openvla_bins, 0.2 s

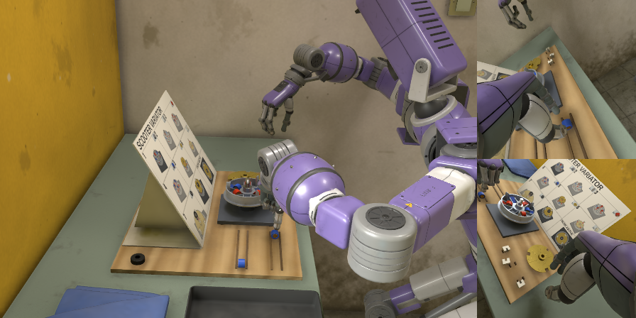R 113 -88 1468, -2 91 40, -88 18 -45, 29, tips 15 25 124, 23 69 126, 6 69 125, -10 40 66. L 87 139 1167, -2 92 40, 4 40 -92, 11, tips 15 -28 124, 15 -65 126, 7 -43 74, -10 -40 66. Base. Camera 657, 2 -92 -40

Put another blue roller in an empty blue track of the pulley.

128 128 128 128 128 128 76 128 128 128 128 128 128 128 128 128 128 128 128 127 139 134 128 136 131 36 128 130 128 128 126 128 128 128 128 128 128 128 128 128 128
